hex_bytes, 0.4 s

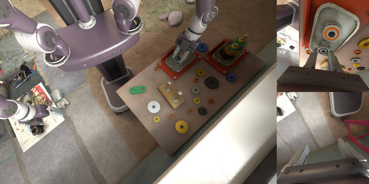R -485 591 89, 0 100 0, 91 0 42, 94. L 163 570 387, -29 92 -27, 77 6 -64, 35. Base. Camera 1453, -8 94 34, 100 8 0

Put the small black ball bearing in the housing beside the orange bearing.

80080080080080080000083881488786E7F37D4FFF800800800
